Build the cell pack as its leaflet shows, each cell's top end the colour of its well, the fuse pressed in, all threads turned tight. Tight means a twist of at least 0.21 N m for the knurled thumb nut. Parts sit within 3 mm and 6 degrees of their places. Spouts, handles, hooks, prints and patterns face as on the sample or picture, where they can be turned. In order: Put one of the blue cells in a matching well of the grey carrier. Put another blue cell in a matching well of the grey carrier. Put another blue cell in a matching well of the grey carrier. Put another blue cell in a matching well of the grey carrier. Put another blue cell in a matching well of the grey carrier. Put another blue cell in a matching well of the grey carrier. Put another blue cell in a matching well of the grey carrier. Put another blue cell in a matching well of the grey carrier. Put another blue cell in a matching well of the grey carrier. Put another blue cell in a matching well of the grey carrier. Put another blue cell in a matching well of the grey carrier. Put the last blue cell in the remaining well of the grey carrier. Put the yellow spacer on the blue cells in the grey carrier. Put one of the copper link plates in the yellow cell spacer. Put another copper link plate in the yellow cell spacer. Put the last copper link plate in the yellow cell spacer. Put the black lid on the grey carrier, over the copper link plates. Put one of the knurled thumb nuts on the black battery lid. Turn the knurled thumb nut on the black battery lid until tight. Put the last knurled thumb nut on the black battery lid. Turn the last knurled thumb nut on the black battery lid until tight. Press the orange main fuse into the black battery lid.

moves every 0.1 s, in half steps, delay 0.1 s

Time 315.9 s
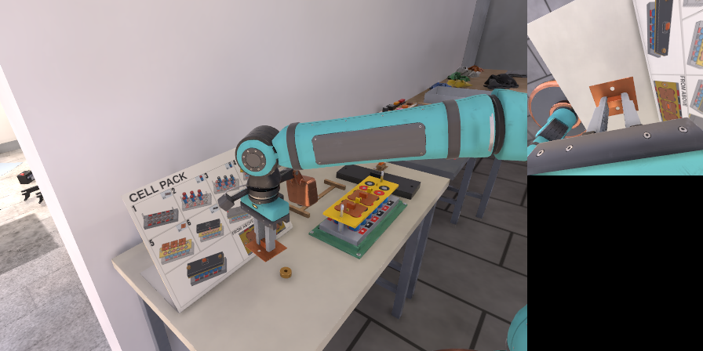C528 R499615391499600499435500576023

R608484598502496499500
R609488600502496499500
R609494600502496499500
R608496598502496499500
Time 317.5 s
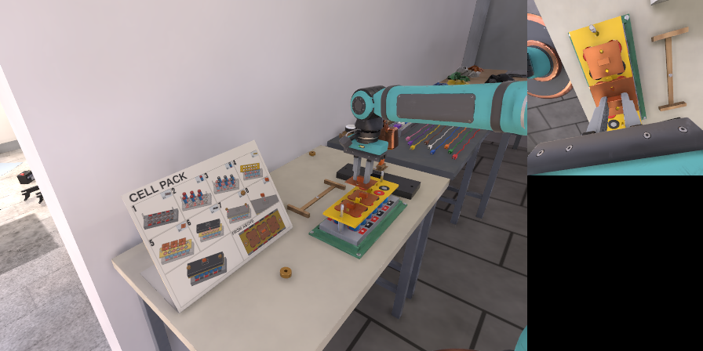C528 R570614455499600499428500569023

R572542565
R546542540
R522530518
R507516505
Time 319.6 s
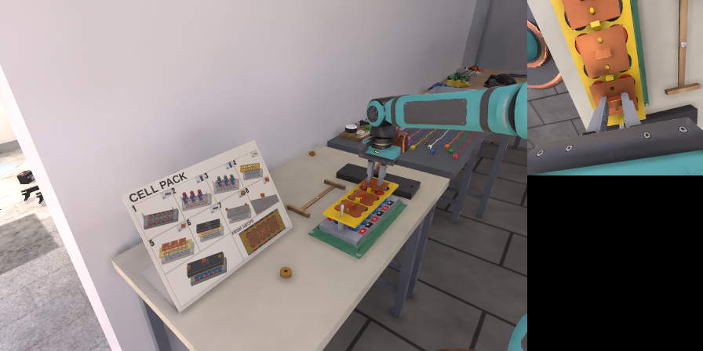C528 R584626468499600499427500568023

R501516497
R499510498
hold
hold
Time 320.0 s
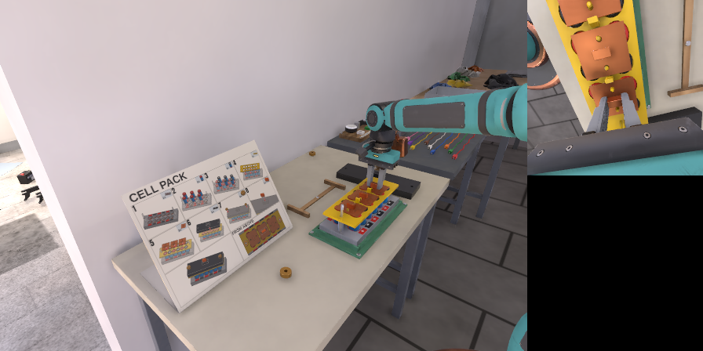C528 R584629468499600500427500568023

hold
R501500497500500500512
hold
hold
hold
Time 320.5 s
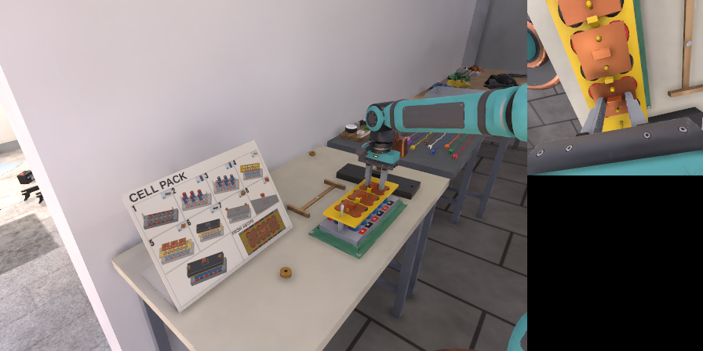C528 R584629468499600499427500568035

R501484497
R502462499
R508440516500498500535
R519428548
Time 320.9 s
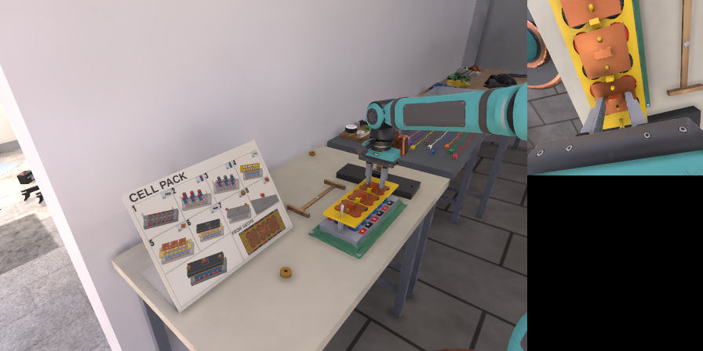C528 R584626468499600499427500568035

R532436582500496500500
R542454608
R548476621500496500500
R553492626
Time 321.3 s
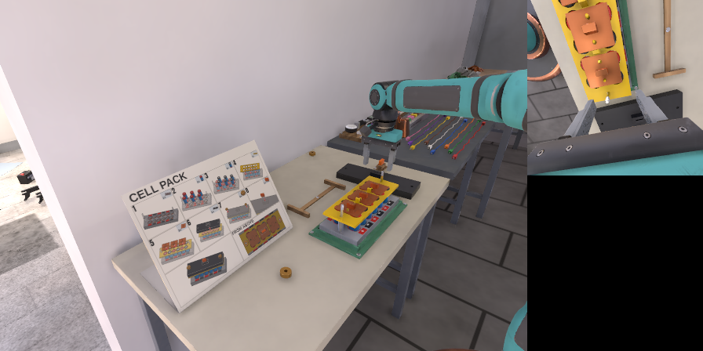C528 R590616485499600499425500567070

R552508624
R550526620502498499500
R543552606502496499500
R533578586
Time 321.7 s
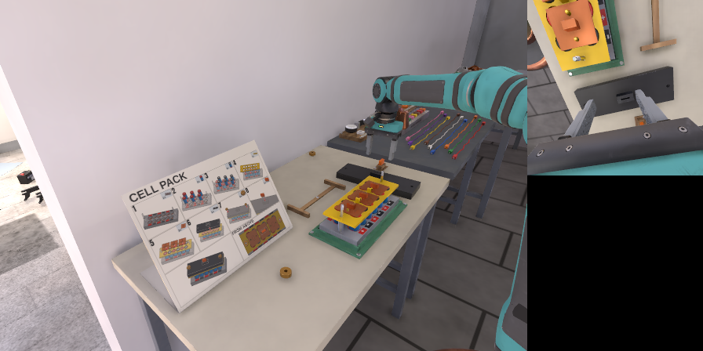C528 R598618503499600499425500566070

R524586557
R512576530502498499500
R505550511
hold
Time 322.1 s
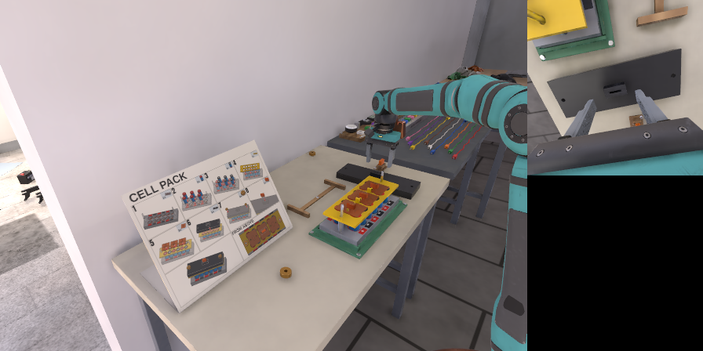C528 R602632513499600499423500564070

R499508498
hold
hold
hold
R500514496
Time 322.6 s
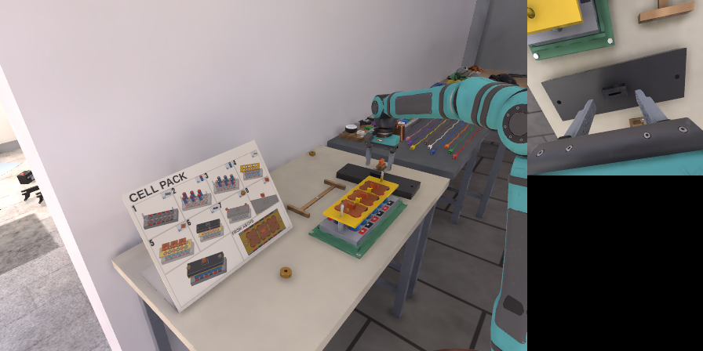C528 R602634513499600500423500564070

R500530496
R498542496
R498540496
R498532496
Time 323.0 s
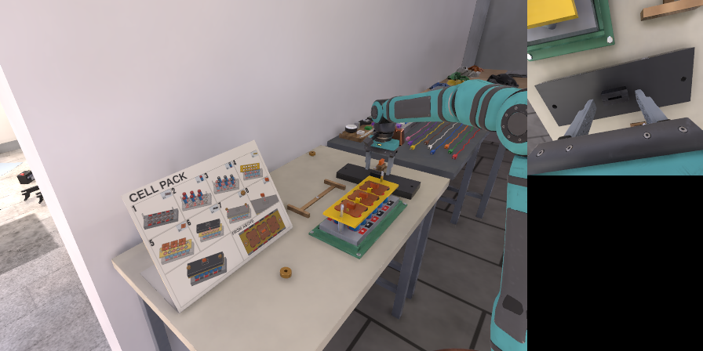C528 R602639513499600499423500564070

R501520497
R501510497
hold
hold
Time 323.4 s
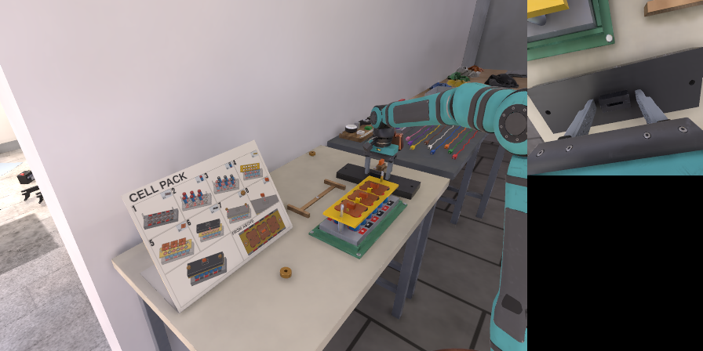C528 R602643513499600500423500564070

R499498498500500500460
R499498498500500500460
R499498498500500500460
R499496498500500500460
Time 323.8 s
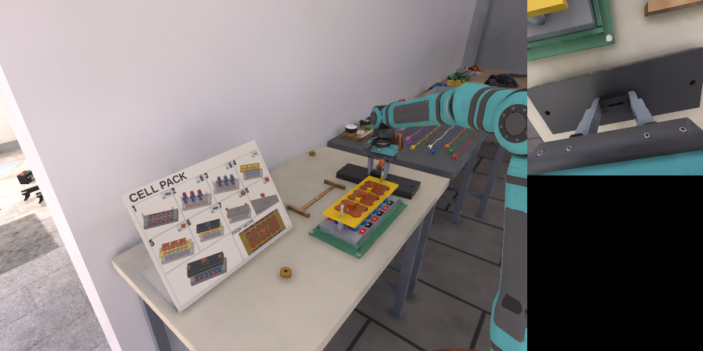C528 R602644513499600499423500564048

R499496498500500500490
R501496497500500500490
R501496497500500500490
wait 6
R498496496
hold
hold
hold
